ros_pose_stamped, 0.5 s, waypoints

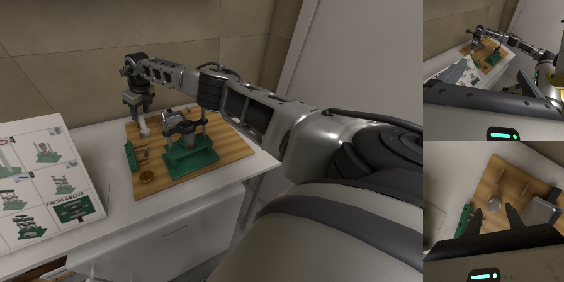R 688 -196 121, 32 14 -94, 41 -91 0, 50. L 357 214 557, 26 -83 -49, -96 -29 0, 110. Base. Head -42 43. Camera 102 -56 466, 54 -49 -68, -67 -74 0
right_pose: {position: {x: 0.6879, y: -0.1962, z: 0.1212}, orientation: {x: -0.963, y: -0.206, z: -0.172, w: 0.037}}
right_gripper: {position: 0.0498}
left_pose: {position: {x: 0.3568, y: 0.2140, z: 0.5575}, orientation: {x: 0.696, y: -0.513, z: 0.404, w: 0.299}}
left_gripper: {position: 0.1100}
base: {forward: 0.0000, left: 0.0000, turn_left: 0.000}
head: {pan: -0.732, tilt: 0.750}

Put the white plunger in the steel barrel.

right_pose: {position: {x: 0.6923, y: -0.1942, z: 0.1082}, orientation: {x: -0.963, y: -0.206, z: -0.172, w: 0.037}}
left_pose: {position: {x: 0.3567, y: 0.2143, z: 0.5575}, orientation: {x: 0.696, y: -0.513, z: 0.404, w: 0.299}}
base: {forward: 0.0001, left: 0.0000, turn_left: 0.000}
